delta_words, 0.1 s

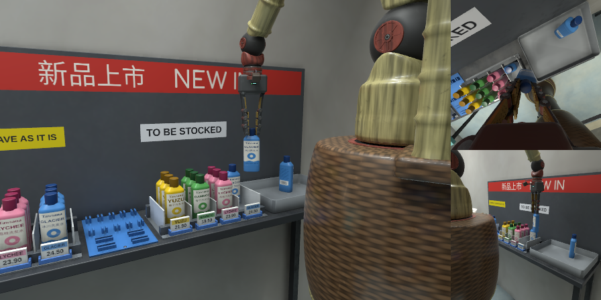R 91 90 1022, 1 100 1, 99 -1 10, 26. Base. Camera 368, 0 16 99, 100 0 0

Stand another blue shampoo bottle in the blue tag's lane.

R left 21 down 11 near 10 tipnear 1 ccw 16 close 7 B500500500
